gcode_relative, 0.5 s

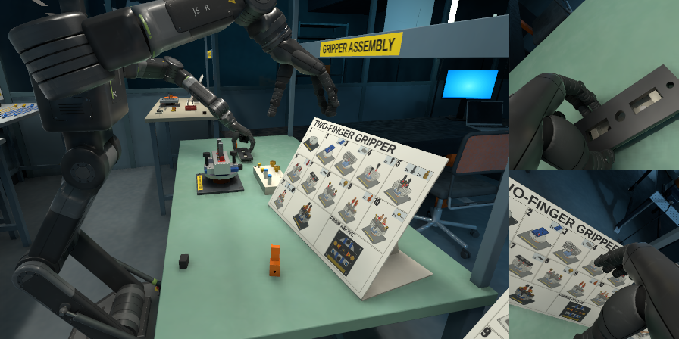R 511 -418 329, 0 0 -100, 100 0 0, 96, tips 15 -12 123, 21 106 124, 4 106 125, -13 107 122, -28 104 102. L 510 304 28, -1 1 -100, -100 0 1, 48, tips 15 -15 124, 23 -79 125, 6 -78 125, -10 -40 63, -21 -39 57. Base. Camera 296 -995 429, 19 92 -35, 98 -20 0

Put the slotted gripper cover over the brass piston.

T1 G91 G1 X-0.4 Y0.0 Z0.2
T2 G91 G1 X-0.2 Y0.5 Z18.0 A0.0 B0.0 C0.0 S33.1
T2 M100 (thumb) 0.5 -1.2 -0.7
T2 M100 (index) 0.3 1.3 -0.1
T2 M100 (middle) 0.0 1.2 -0.6
T2 M100 (ring) 0.1 -0.5 -3.8
T2 M100 (little) 0.2 -1.0 -3.8
